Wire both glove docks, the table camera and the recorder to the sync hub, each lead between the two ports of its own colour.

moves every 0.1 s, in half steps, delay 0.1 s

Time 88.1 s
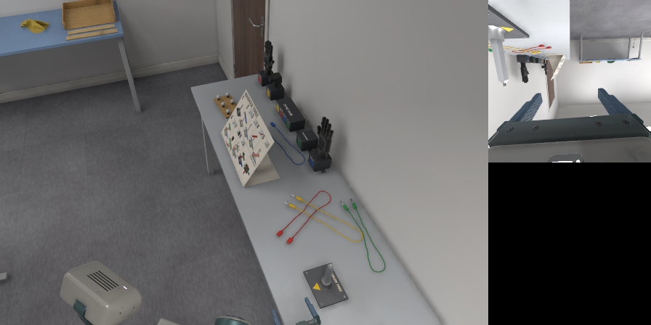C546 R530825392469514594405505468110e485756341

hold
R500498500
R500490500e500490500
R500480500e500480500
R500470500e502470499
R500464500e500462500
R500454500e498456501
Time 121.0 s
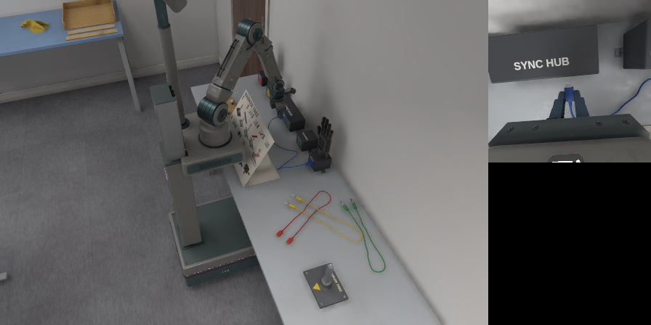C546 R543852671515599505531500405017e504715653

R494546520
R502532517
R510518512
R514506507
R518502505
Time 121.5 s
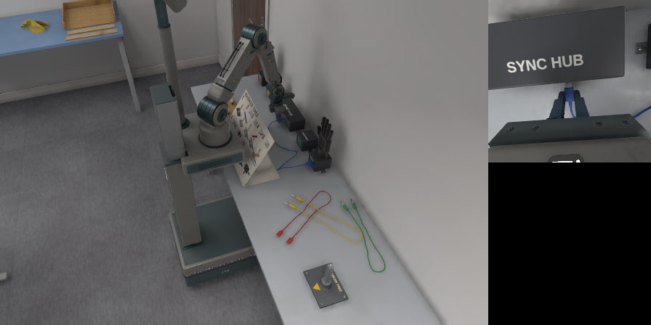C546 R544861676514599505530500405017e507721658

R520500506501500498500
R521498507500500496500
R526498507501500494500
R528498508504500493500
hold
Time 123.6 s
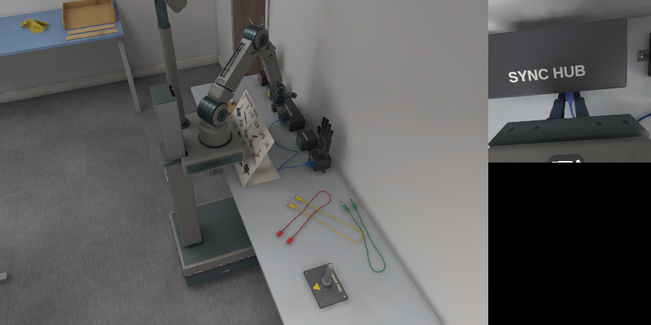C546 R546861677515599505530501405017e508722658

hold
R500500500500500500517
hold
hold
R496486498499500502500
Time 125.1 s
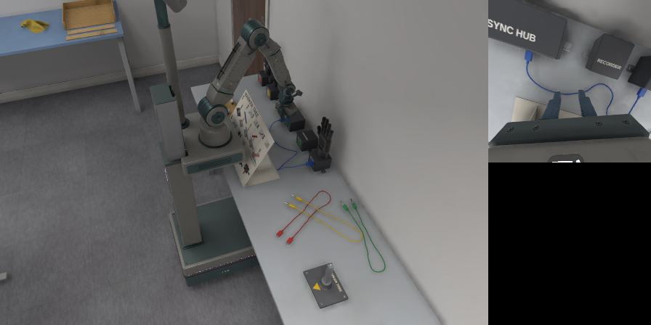C546 R548836635503600503573500432034e508700619

R517502367499448506500
R518510365502448505500
R518514365504448505500
R517516367507450504500
R516516369510452503500
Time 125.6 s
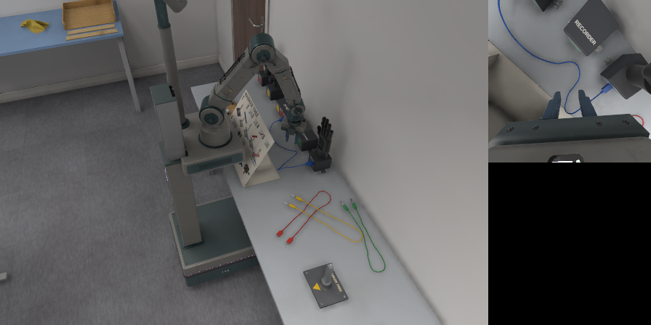C546 R552839601496600506596505472034e514703591

R514518370512452502500e506530384
R512520369517454502500e499538380
R511520370521454502500e494548373
R511520370523452503500e490558373
R511520370524448501500
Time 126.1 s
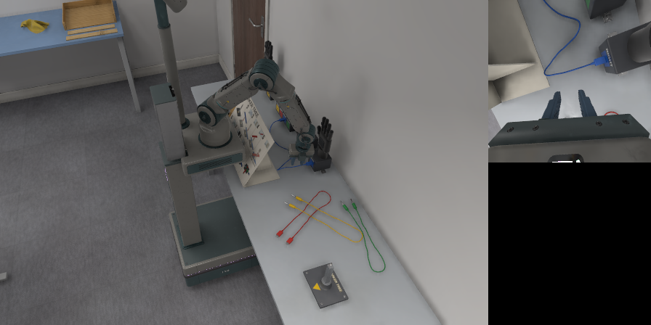C546 R555844567488597519598509516034e514714559

R512520373524446501500
R510520381525448500500
R510518395523450499500
R507514418519460499500
R504510444513472498500
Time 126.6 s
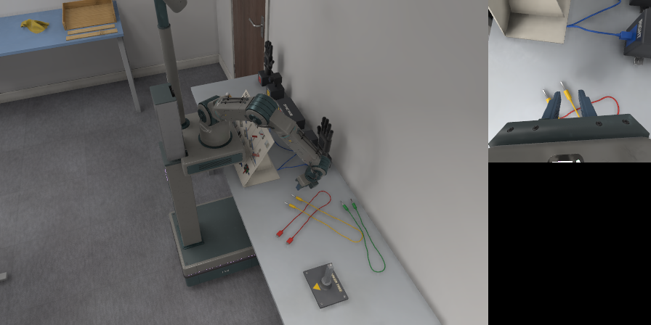C546 R558848538476592531582502558034e511733536

R502506470507486499500
R501502489503494499500
hold
hold
R499504502
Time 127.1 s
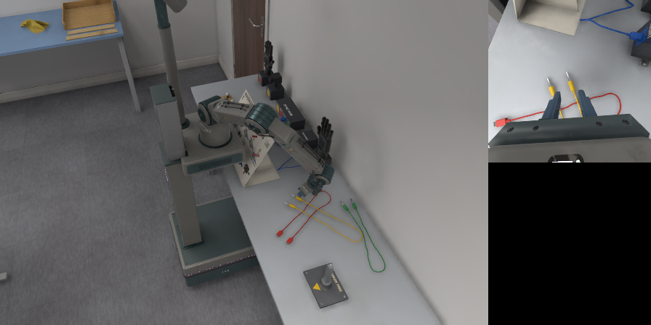C546 R558849534474591533577499563034e511737533

R499520506499500502500
R498538512499498502500
R496554516501496503500
R496558516
R494554515500498500500
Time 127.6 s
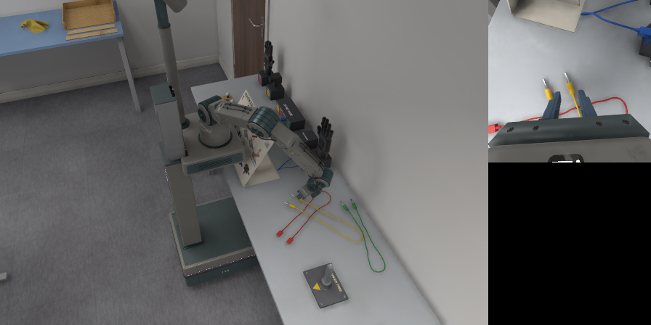C546 R557859537472590533576500565034e515743532

R494544511
R495532506
R496522503
R499510502
hold
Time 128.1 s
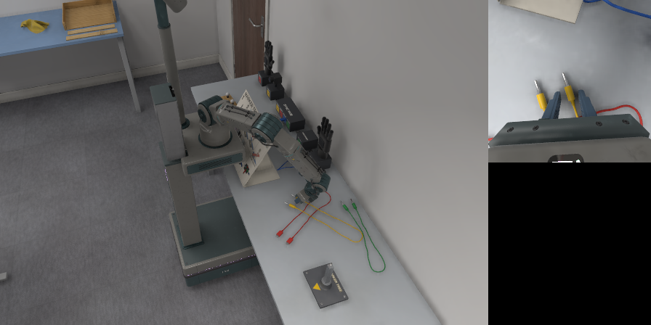C546 R556867539472590532576500565034e517748532

R499502502500500500466
hold
hold
hold
R501500503
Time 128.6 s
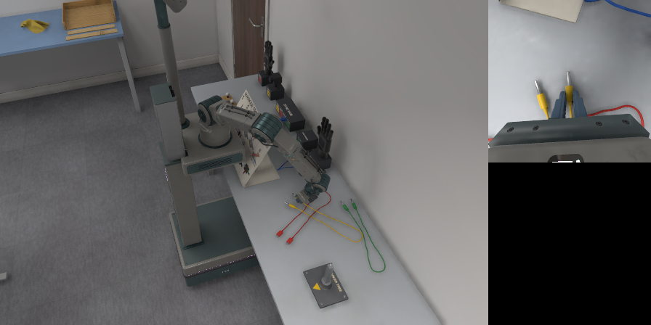C546 R556867539472590532576501565013e517748532

R502492501
R503484499
R504472497
R504466497
R501476498
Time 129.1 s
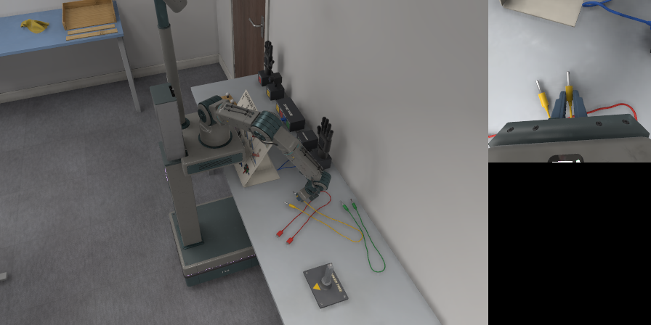C546 R557862538472590532576500565013e516744532

hold
hold
hold
R498480504
R496458512497498501500
R489436526492498503500
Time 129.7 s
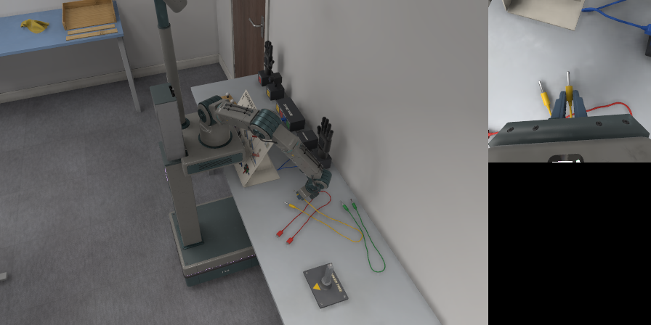C546 R557858539472590532576500565013e514740534

R482424543488498505500
R479418557488500505500
R477418567487500504500
R477422574485504503500
R480424578481508501500
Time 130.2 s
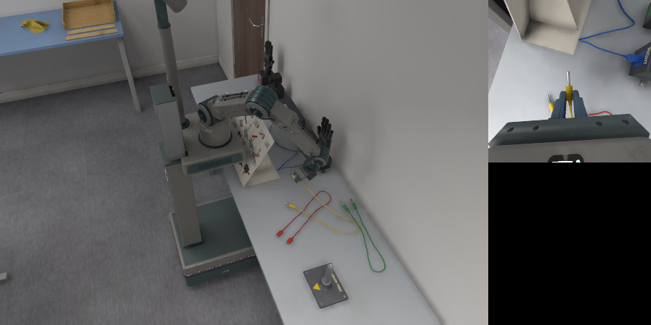C546 R552839552469593522575510565013e510718549

R481428580479514501500
R483432584479518496500
R490440589481526493500
R494446594480532490500
R500452599481540484500
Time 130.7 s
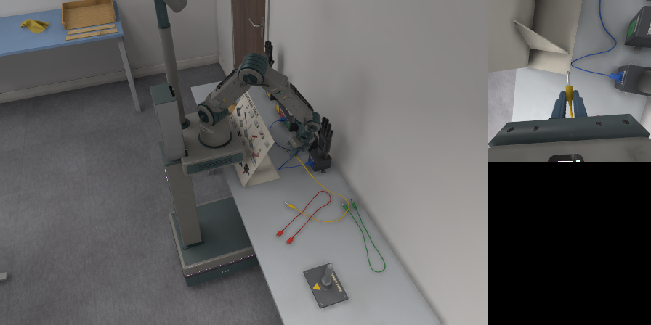C546 R548821574476597509586517548013e501699571

R504456601482544479500
R507462603486548475500
R513468606490550472500
R516470608494548472500
R518472609497546471500
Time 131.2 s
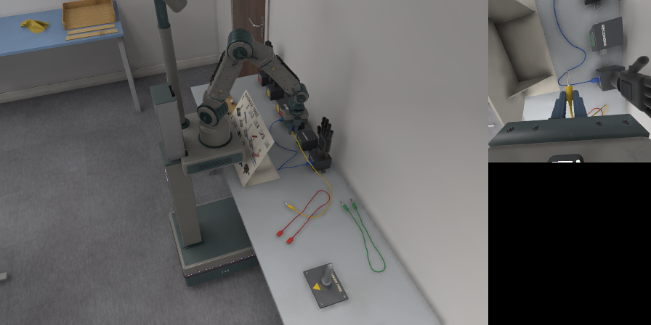C546 R550811601499600500600501507013e489690592

R519474607501540471500
R521474608506536471500
R520474609507528474500
R520474609508520477500
R520474609507510481500
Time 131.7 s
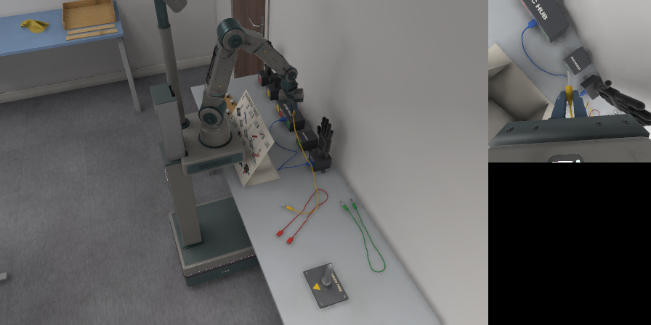C546 R555804629524597499594476476013e483688603

R520472609508504484500
R518472609507496486500
R515472609506490488500
R514474611504486488500
R512478612503484490500
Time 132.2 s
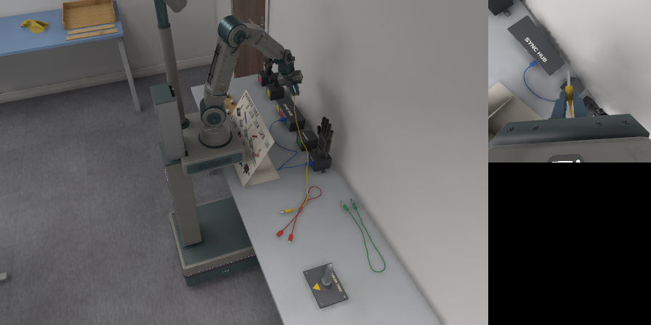C546 R560797658537593505591465476013e486689610

R506482614504482493500
R502488614505480496500
R494498612506484497500e540522536
R488512611508490497500
R476528602512500499500
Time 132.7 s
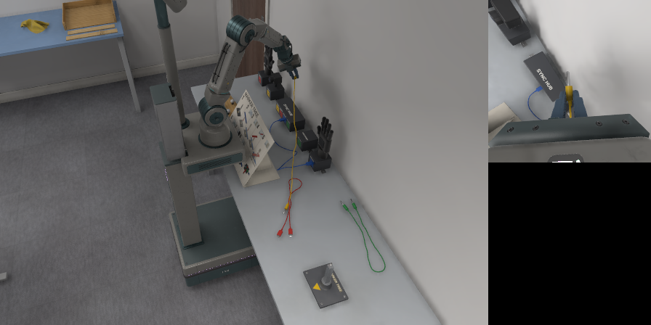C546 R561794687540590514591461488013e496694620

R463544593512510502500
R453562577515524506500
R447574563519534507500
R443584549520542510500
R441586539520546510500
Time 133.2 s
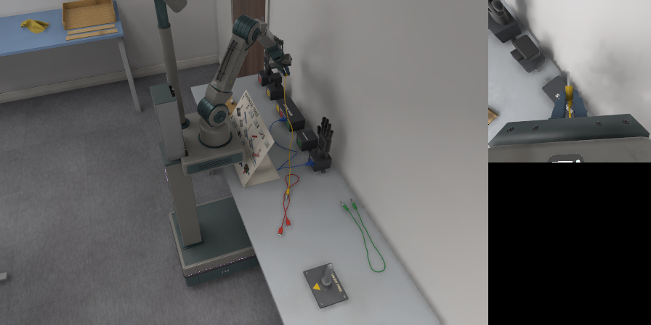C546 R550809708540589519589467467013e497701638

R441590530520550510500
R441592523520552510500e469536581
R441594519520552510500
R443594515520552510500
R443596513518552509500
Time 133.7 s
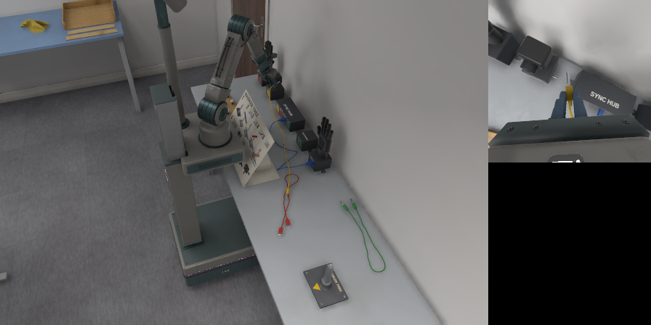C546 R535833716540590517567484427013e487711660

R445594510518550509500
R453584507517544507500
R461570505513536505500
R474548502508524502500
R487530500505514503500
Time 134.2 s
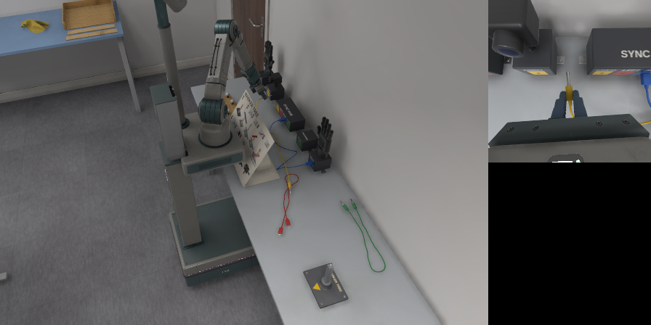C546 R523855718541590514535499406013e471726678

R496512500
R498504499502502501500
R500500500500502500500
hold
hold
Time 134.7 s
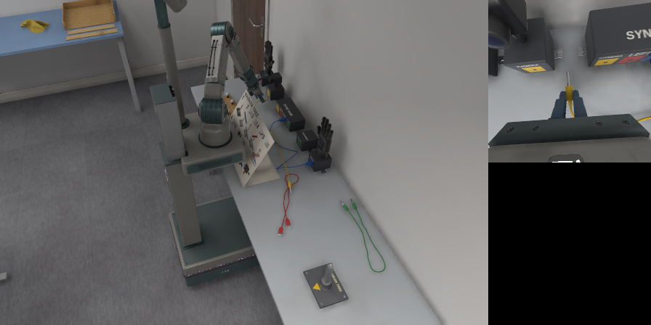C546 R522857718541590513530501405013e470727679

R495504518
R490506537
R488510550499498502500e534516504
R488510554499498502500e536520505
R488510557
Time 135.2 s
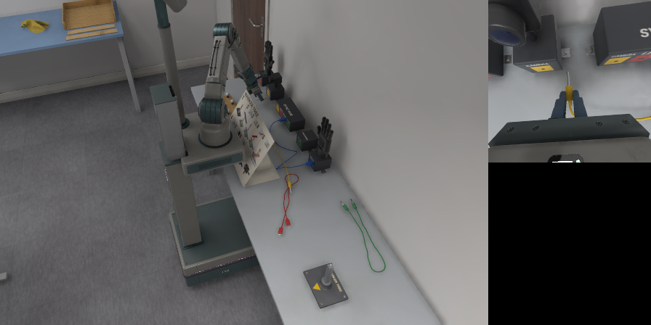C546 R520859726540591513531500405013e476730680

R488510554
R498506539500498500500
R509504522
R518502514
R518500509
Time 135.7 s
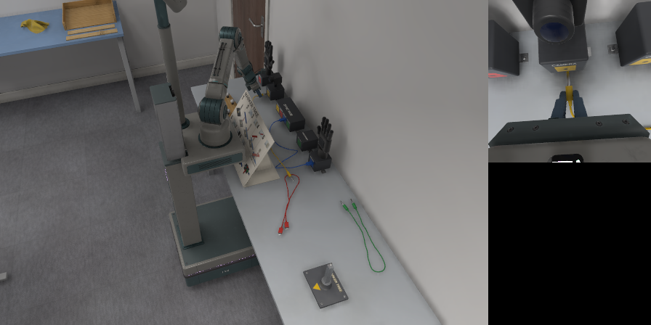C546 R520861736540591513532500405013e480735682

R519500507
R522500505
R524500506
R526500507
R528500508501500498500
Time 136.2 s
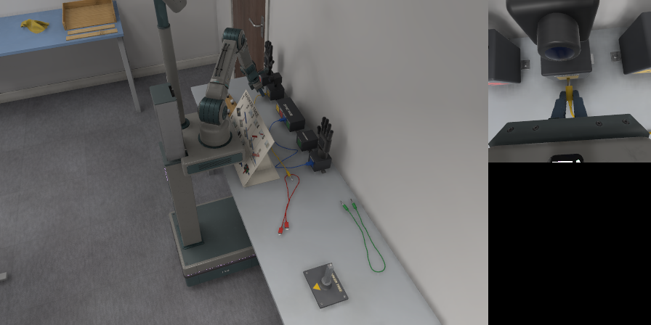C546 R524861738540591513532500405013e484737682

R531500509502500496500
R537500510503500495500
R541500512504500493500
R531498510
R526498507
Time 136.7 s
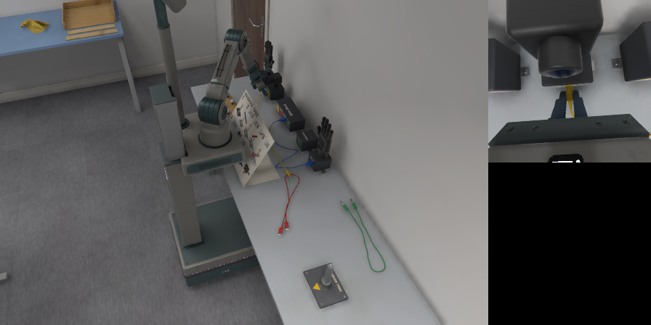C546 R527861739540591513532500405013e486738682

R518498505502500496500
R508498502501500498500
R503498499502500501500
R499500497
R499500497500500500500
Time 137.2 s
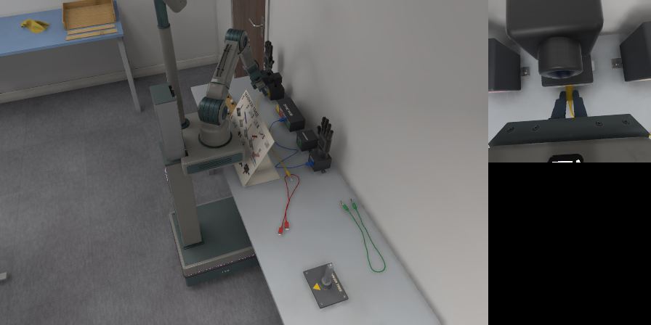C546 R527861739540591514532500405013e486737681

R499500497
hold
R499500497
hold
R496500498
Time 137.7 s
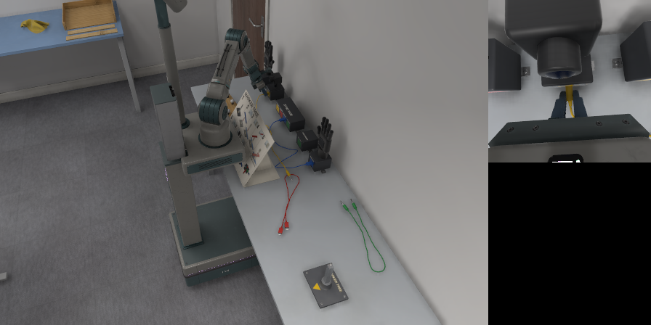C546 R527861739540591514532500405013e485738682

hold
R495500497499500502500
hold
R495500497
hold
R495500497
R496500495
R500500500500500500500
